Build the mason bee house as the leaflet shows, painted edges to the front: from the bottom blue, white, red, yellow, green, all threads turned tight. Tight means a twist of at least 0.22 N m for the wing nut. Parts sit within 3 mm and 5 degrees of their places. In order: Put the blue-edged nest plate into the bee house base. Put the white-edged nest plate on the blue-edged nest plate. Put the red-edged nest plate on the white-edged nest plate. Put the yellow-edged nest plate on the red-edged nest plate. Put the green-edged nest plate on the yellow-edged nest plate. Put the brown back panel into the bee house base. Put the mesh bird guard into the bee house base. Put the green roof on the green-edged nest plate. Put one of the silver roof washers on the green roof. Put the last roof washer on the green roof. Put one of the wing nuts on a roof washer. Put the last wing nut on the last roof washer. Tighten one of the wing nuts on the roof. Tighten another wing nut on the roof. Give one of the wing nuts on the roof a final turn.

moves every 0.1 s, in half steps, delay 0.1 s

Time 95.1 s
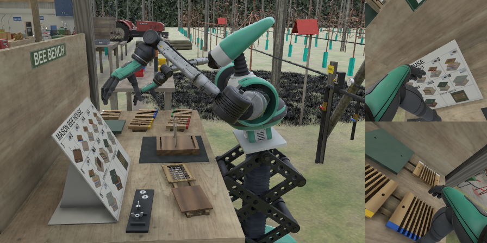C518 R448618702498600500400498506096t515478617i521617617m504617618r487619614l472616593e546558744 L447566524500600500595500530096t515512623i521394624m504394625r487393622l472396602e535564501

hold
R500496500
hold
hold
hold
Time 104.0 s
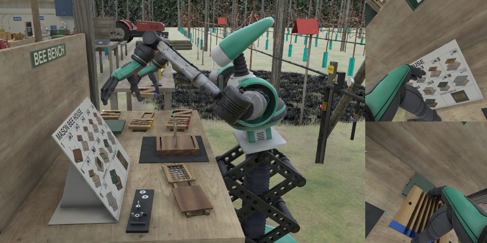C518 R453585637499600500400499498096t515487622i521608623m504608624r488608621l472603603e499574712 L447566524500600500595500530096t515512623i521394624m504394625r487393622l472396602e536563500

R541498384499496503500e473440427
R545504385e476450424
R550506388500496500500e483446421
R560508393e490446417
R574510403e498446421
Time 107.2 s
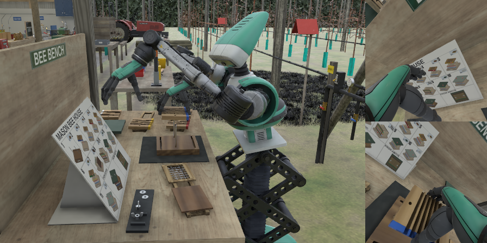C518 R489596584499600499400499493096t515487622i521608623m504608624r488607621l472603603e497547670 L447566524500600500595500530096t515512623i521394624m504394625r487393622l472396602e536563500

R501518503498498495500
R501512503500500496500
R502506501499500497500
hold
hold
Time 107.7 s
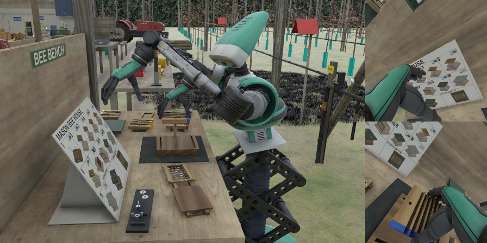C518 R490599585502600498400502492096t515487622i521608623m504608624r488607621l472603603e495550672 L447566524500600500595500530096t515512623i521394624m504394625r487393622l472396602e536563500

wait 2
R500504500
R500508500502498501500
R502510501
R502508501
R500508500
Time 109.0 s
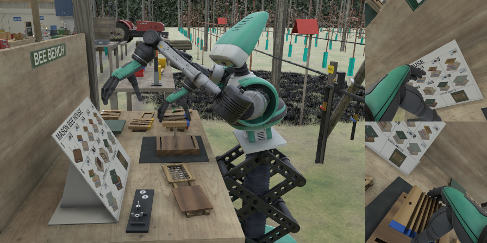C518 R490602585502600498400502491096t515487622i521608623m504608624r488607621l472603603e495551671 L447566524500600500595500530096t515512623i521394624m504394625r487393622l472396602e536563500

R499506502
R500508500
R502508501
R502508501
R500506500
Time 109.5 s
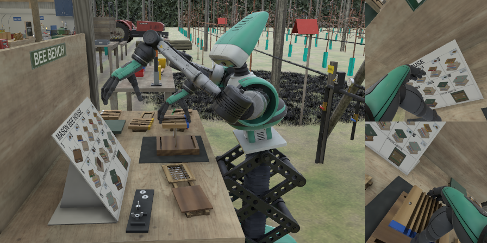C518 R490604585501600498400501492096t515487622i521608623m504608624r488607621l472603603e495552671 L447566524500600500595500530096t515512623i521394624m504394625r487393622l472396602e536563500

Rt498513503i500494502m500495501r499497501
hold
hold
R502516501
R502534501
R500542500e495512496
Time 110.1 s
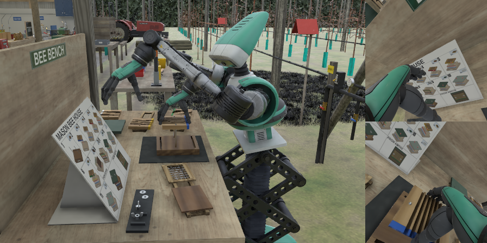C518 R490607585501600498400501492096t515486622i521608623m504607624r487607621l472603603e494554671 L447566524500600500595500530096t515512623i521394624m504394625r487393622l472396602e536563500

R500540500501500498500e496510498
R500540500
R502542501
R502538501
R500534500
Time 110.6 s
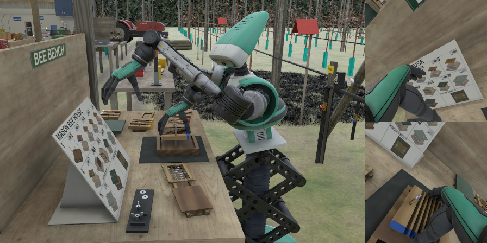C518 R490619585502600499400502492096t515486622i521608623m504607624r487607621l472603603e493558670 L447566524500600500595500530096t515512623i521394624m504394625r487393622l472396602e536563500

R501528498
R500520500500498500500
R500508500
hold
R502498501
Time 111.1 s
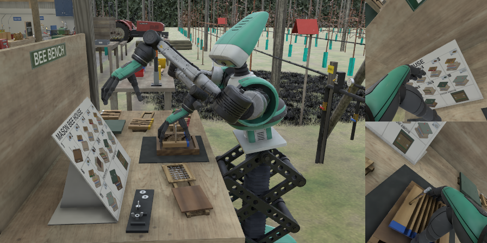C518 R490625585502600498400502491096t515486622i521608623m504607624r487607621l472603603e492560669 L447566524500600500595500530096t515512623i521394624m504394625r487393622l472396602e536563500

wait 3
Rt499507502i500497501m500498501r500498501
Rt501500500i500500501m500500501r500500501
Rt500499500i500501499m500501499r500501499l500501500
Rt500499500i500501499m500502498r500502498l500502499
Rt500499500i500502499m500502498r500503498l500503498
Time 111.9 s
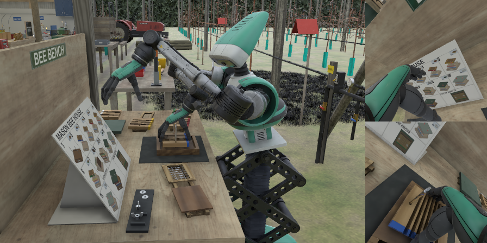C518 R490624585502600499400502491096t515485622i521609622m504609624r487608621l472603603e492560669 L447566524500600500595500530096t515512623i521394624m504394625r487393622l472396602e536563500

Rt500497499i500505498m500504498r500504498l500506496
R500500500t500490494i500509494m500510494r500509495l500506496
Rt499489494i500510493m500511493r501508495l499510492
Rt497493495i500506495m500507495r500506496
Rt500499498i500501499m500501500l499506495
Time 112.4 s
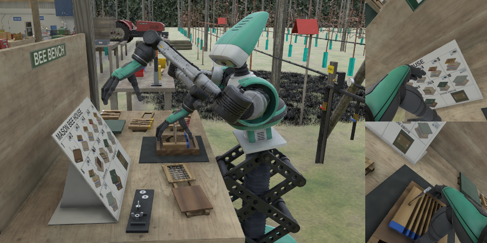C518 R490625585502600499400502491096t514474616i521620615m504620616r487618615l472611597e492560669 L447566524500600500595500530096t515512623i521394624m504394625r487393622l472396602e536563500

R502490501i500498502l500503497
R502472501t502501500l500503497
R500452500e507476505
R500434500i500499500e508466506
R500422500
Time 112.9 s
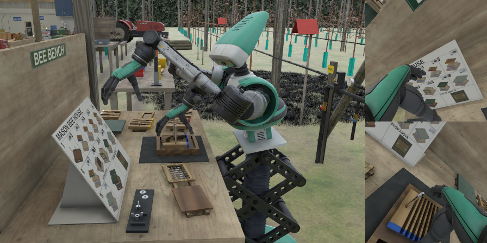C518 R490615585502600498400502491096t515476616i521618617m504619618r487619614l473612596e493555670 L447566524500600500595500530096t515512623i521394624m504394625r487393622l472396602e536563500

R502418501
R500414500
R502416501
R502436501e512472503
R500470500
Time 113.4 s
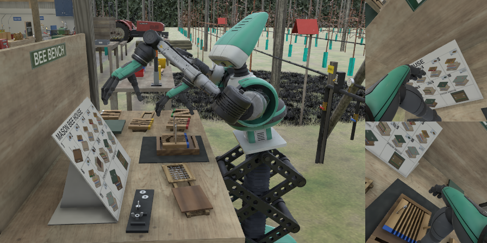C518 R490594585502600498400502491096t515476616i521618617m504619618r487619614l473612596e496548672 L447566524500600500595500530096t515512623i521394624m504394625r487393622l472396602e536563501

R500492500
hold
hold
hold
R469496539
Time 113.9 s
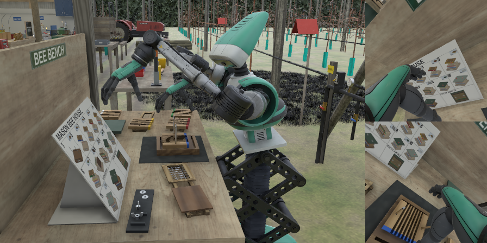C518 R490593585502600499400502491096t515476616i521618617m504619618r487619614l473612596e497547672 L447566524500600500595500530096t515512623i521394624m504394625r487393622l472396602e536563500

R435494579500502500500
R419492598
R421492597e510516597
R425492594501500503500e517514589
R425494593501502503500e521520586
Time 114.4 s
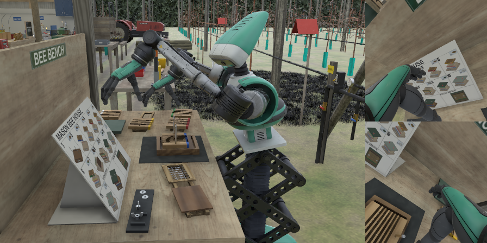C518 R470591609501600498400501492096t515476616i521618617m504619618r487619614l473613596e498552697 L447566525500600500595500530096t515512623i521394624m504394625r487393622l472396602e536563500

R423502592e521526576
R421506593e525524571
R423512594
R425516594501502503500
R425518593
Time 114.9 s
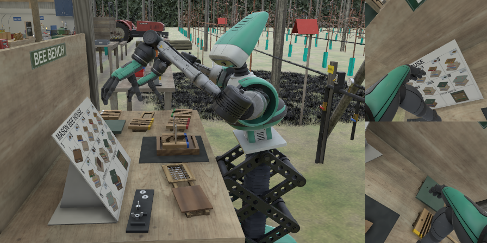C518 R449594634501600499400501493096t515476616i521618617m504619618r487619614l473613596e504559715 L447566525500600500595500530096t515512623i521394624m504394625r487393622l472396602e536563500

R425520593
R425520593499502502500e522520535
R423518592
R423522592501502503500
R426528591
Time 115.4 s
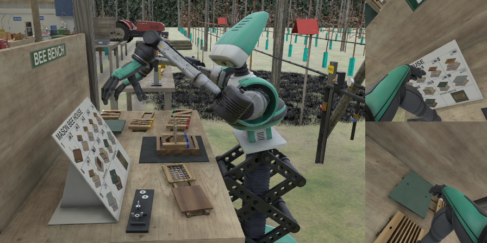C518 R429600659500600499400500494096t515476616i521618617m504619618r487619614l473613596e509566724 L447566524500600500595500530096t515512623i521394624m504394625r487393622l472396602e536563500

R427532589
R428538587e502518505
R428542587501502503500e498514499
R428542585
R432542580
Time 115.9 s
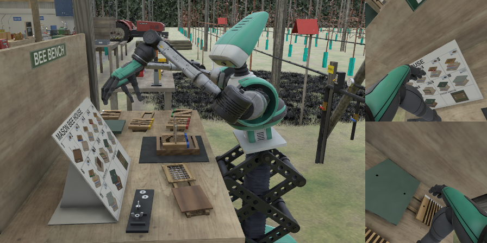C518 R409610683499600500400499495096t515476616i521618617m504619618r487619614l473613596e509571724 L447566524500600500595500530096t515512623i521394624m504394625r487393622l472396602e536563500

R438538572498502504500
R450530559
R464522541
R481510520
hold
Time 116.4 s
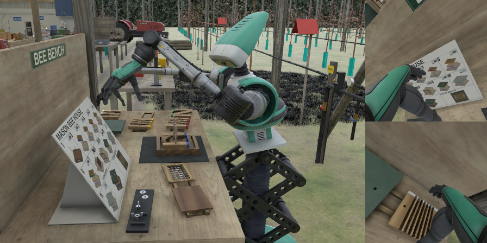C518 R397618698498600499400498496096t515476616i521618617m504619618r487619614l473613596e504575719 L447566525500600500595500530096t515512623i521394624m504394625r487393622l472396602e536563500

R501498498502500501500l499502498
hold
R499502497
R495522496
R493544497500498500500
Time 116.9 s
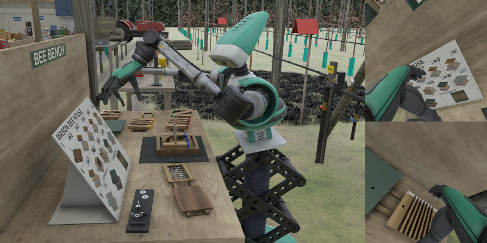C518 R397619697498600500400498496096t515476616i521618617m504619618r487619614l473613596e504576719 L447566524500600500595500530096t515512623i521394624m504394625r487393622l472396602e536563500

R494556498500496500500
R496552500e499514497
R498538499
R500524500
R502512501
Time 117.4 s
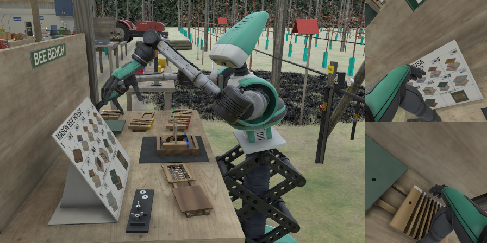C518 R396631697498600500400498494096t515476616i521618617m504619618r487619614l472613596e503580718 L447566524500600500595500530096t515512623i521394624m504394625r487393622l472396602e536563500

hold
hold
Rt500505503i500495503m500494504r500494504l500489508
Rt500511507i500490507m500488507r500489507
R500500500t500511507i500489507m500487507r500488507
Rt500508504i500488505m500487503r500487504l500496502
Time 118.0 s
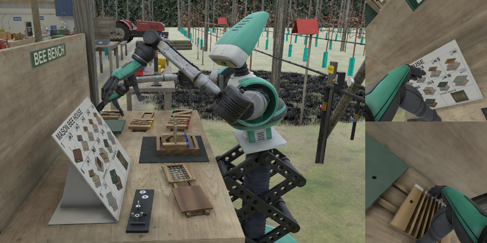C518 R396632697498600500400498494096t515482621i521612621m504611623r487612619l473602604e503580718 L447566524500600500595500530096t515512623i521394624m504394625r487393622l472396602e536563500

Rt500506502i500495502m500500499r500494501l499501499
Rt500514504i500494502r501499500
Rt499522506i500494502m501501500r501499500
Rt499522505i500491503m500497501r500497501
Rt499519504i500489503m500496501
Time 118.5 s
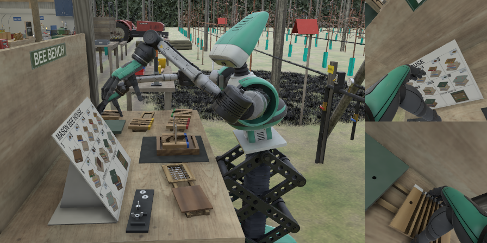C518 R396632697498600500400498494096t515486622i521610622m504608624r487608621l473598605e503580718 L447566524500600500595500530096t515512623i521394624m504394625r487393622l472396602e536563500

Ri500489504r500499500
hold
hold
hold
hold
R500502500e501480498
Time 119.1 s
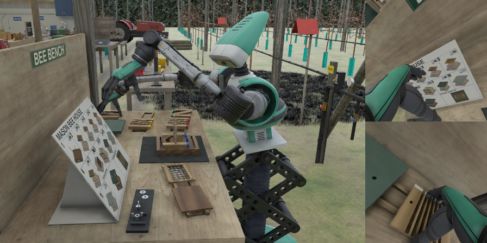C518 R396632697498600500400498494096t515486622i521611622m504608624r487608620l473599605e503580718 L447566524500600500595500530096t515512623i521394624m504394625r487393622l472396602e536563500

Re499466497
Re498466495
Re499468493
Re497468490
Re497472490
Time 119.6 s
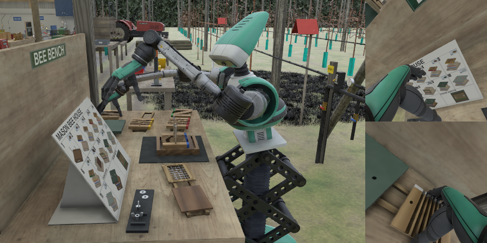C518 R396632697498600500400498494096t515486622i521611622m504608624r487608620l473599605e503571717 L447566524500600500595500530096t515512623i521394624m504394625r487393622l472396602e536563500

Rt500517504e496470488
Re497470486
hold
hold
hold
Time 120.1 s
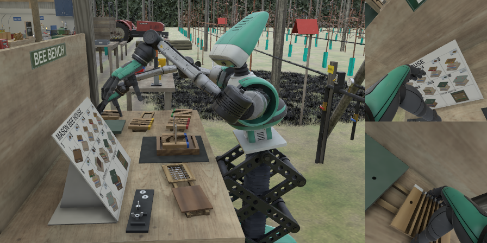C518 R396632697498600500400498494096t515486622i521611622m504608624r487608620l472599605e502566714 L447566524500600500595500530096t515512623i521394624m504394625r487393622l472396602e536563500

R500480500
R503458499500498500500
R518436488502486501500t501516504r499497501
R538428475502472501500
R562442460500456500500
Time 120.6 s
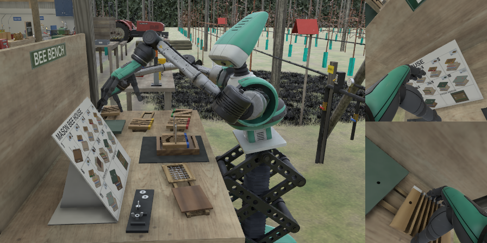C518 R399620695497600501401498484096t516487623i521609623m503608624r487609620l472599605e506562718 L447566524500600500595500530096t515512623i521394624m504394625r487393622l472396602e536563500

R582464447498442499500
R589474441500434500500
R589476441500432500500t499515503i499490503m501496501r500496501
R590476439498432499500
R592476440498432499500e523508522
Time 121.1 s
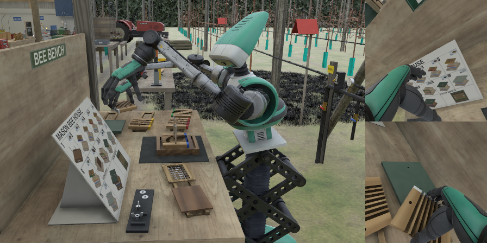C518 R422613679497600499426497432096t516487623i521609623m503608624r487608620l472599605e517564730 L447566525500600500595500530096t515512623i521394624m504394625r487393622l472396602e536563500

R592476440500434500500e515502515
R588476439501434498500e508502507
R584480433499432497500e496502498
R580480427499432497500e487496488
R575478423498434499500e477492482
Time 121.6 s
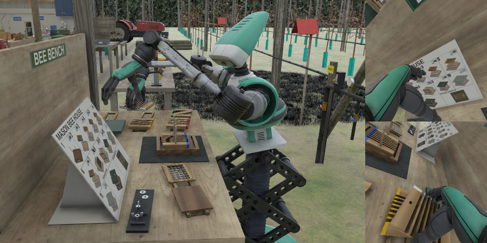C518 R445607662498600498479498402096t516487622i521609623m503608624r487608620l472600605e518564732 L447566525500600500595500530096t515512623i521394624m504394625r487393622l472396602e536563500

R574478420498434499500e470492473
R573480417501432498500e463492463
R570480419500432500500t498515503i500492502m502496500r499496502e459490457
R570480419498434499500e456492449
R570480419499434497500e456486443
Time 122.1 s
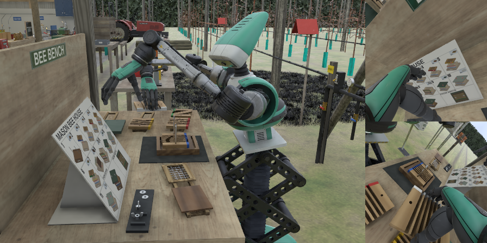C518 R464602640499600497540497409096t515487622i521609623m504607624r487608621l472600605e509561722 L447566524500600500595500530096t515512623i521394624m504394625r487393622l472396602e536563501

R572478419501434498500i500492503r499493502
R570478419500436500500
R570480419500436500500
R566482419498434499500e461488411
R553484414498436499500e464484392
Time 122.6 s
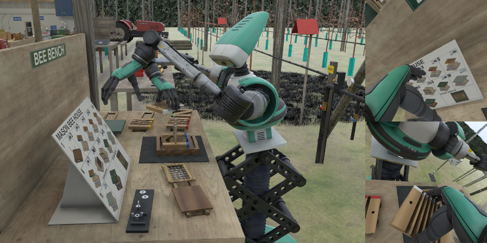C518 R483596618501600497586497449096t515487622i521609623m504608624r487608621l472600605e498558701 L447566524500600500595500530096t515512623i521394624m504394625r487393622l472396602e536563500

R539486406500436500500e469488370
R522490399500436500500e479498357
R511494401500438500500e492502345
R507508421500452500500e503512378
R506514448500470500500t499514504m501496501e507508419
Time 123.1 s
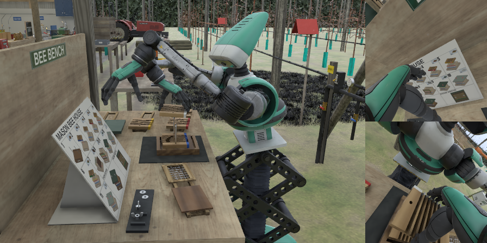C518 R489595593503600498600497503096t515487622i521609623m504608624r487608621l472600604e493557665 L447566524500600500595500530096t515512623i521394624m504394625r487393622l472396602e536563501

R503512477500486500500
R502504494
Ri500494502r500494502
hold
R500500500
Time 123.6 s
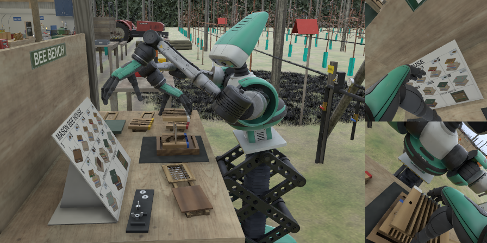C518 R489597590504600499600497509096t515486622i521609623m504607624r487607622l472601604e494558660 L447566525500600500595500530096t515512623i521394624m504394625r487393622l472396602e536563501

R497508503499500497500
R496514505499500493500
R498510506500500494500
R499504502
hold
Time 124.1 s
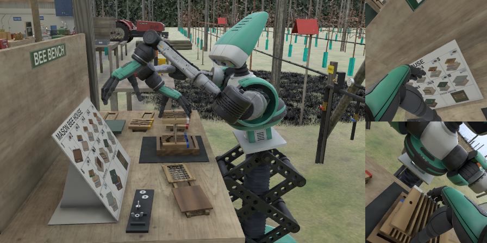C518 R489599591507600499599493509096t515486622i521609623m504607624r487607622l472601604e493561660 L447566524500600500595500530096t515512623i521394624m504394625r487393622l472396602e536563501

hold
hold
R502500501498502499500
R502504501496502500500
R502508501
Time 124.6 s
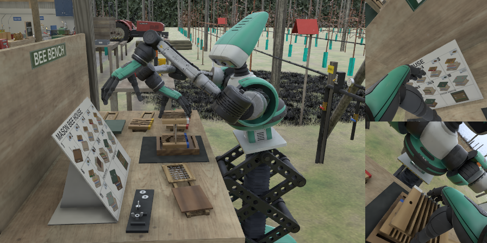C518 R489599591507600497599493508096t515486622i521609623m504607624r487607622l472601604e493561661 L447566524500600500595500530096t515512623i521394624m504394625r487393622l472396602e536563500

R502510501
R500510500
R500510500
Rt500515503
hold
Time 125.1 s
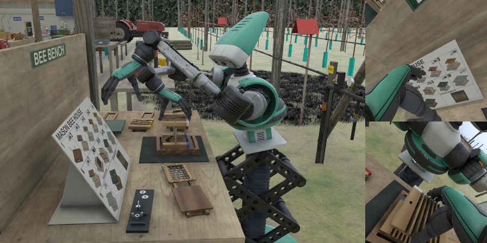C518 R489602591507600497599493509096t515486622i521609623m504607624r487607622l472601604e493562662 L447566524500600500595500530096t515512623i521394624m504394625r487393622l472396602e536563501

hold
hold
hold
R500502500499498497500
R500504500
R500508500498498499500t497513503r499493502
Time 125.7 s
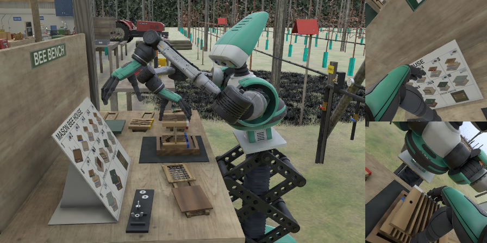C518 R489603591508600496599492509096t516487622i521609623m504607624r488607622l472601604e492563662 L447566524500600500595500530096t515512623i521394624m504394625r487393622l472396602e536563501

R500508500
R502508501
R502508501
R500506500
hold
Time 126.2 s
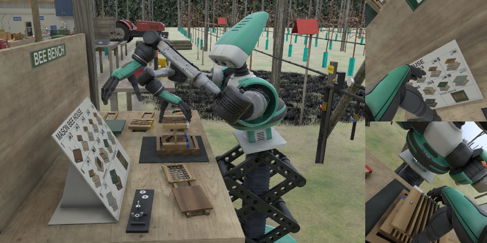C518 R489605591508600496599492510096t515486622i521608623m504607624r487606622l472601604e492564662 L447566524500600500595500530096t515512623i521394624m504394625r487393622l472396602e536563501

hold
hold
R502518501e499502502
R501536503e497510503
R499544502e496520505
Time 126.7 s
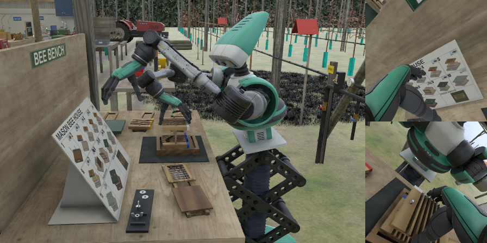C518 R489609591508600496599492510096t515486622i521608623m504607624r487606622l472601604e492565662 L447566524500600500595500530096t515512623i521394624m504394625r487393622l472396602e536563500

R500544500e497520503
R500542500t499515504r499495501e497516501
R500538500
R501532503
R502520501
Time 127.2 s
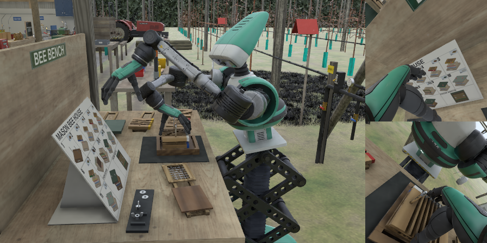C518 R489620591508600496599492510096t515486622i521608623m504607624r487607622l472601604e491570663 L447566524500600500595500530096t515512623i521394624m504394625r487393622l472396602e536563500

R500508500
R500502500
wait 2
Rt499511503i500496502m501497501r499496501
Rt500504501i500499500m500499500r500499500l500501500
Rt500499500i500500499m500500499r500501500
